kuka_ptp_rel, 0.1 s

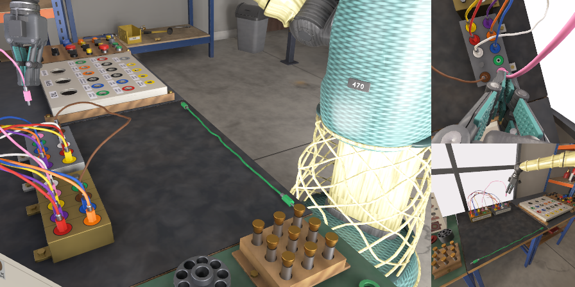R joints 143 55 24 82 -47 -60 -36, 824 -563 196, 29 22 -93, 62 -78 1, 3. Torso joints 474. Base. Camera 1173 352 531, -64 -57 -51, -67 75 0

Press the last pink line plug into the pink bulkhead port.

PTP_REL {A1 -1.14, A2 0.28, A3 -0.13, A4 0.27, A5 0.19, A6 1.30, A7 -0.67}
GRIP(0.0)
